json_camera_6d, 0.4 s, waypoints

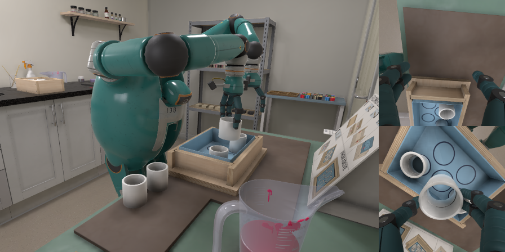R 137 -18 782, -3 96 28, -20 -28 94, 64, tips 0 -43 145, 12 38 147, -12 38 146. L 253 -83 1025, -4 96 28, 88 17 -45, 110, tips 0 64 146, 12 -63 147, -12 -63 147. Base. Camera 1214, 3 -96 -28
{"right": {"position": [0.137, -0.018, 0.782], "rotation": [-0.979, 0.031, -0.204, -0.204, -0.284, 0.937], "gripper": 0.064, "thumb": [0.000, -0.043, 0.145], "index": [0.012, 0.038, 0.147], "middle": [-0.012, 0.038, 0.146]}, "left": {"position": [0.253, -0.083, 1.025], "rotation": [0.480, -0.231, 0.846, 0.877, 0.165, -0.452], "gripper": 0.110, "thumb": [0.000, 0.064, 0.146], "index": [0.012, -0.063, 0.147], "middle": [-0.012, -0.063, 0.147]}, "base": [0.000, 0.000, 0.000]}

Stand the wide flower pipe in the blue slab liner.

{"right": {"position": [0.136, 0.005, 0.790], "rotation": [-0.979, 0.043, -0.201, -0.205, -0.285, 0.936], "gripper": 0.049, "thumb": [0.000, -0.026, 0.143], "index": [0.012, 0.024, 0.144], "middle": [-0.012, 0.025, 0.144]}, "left": {"position": [0.253, -0.083, 1.025], "rotation": [0.480, -0.231, 0.846, 0.877, 0.165, -0.452], "gripper": 0.110, "thumb": [0.000, 0.064, 0.145], "index": [0.012, -0.063, 0.147], "middle": [-0.012, -0.063, 0.147]}, "base": [0.000, 0.000, 0.000]}
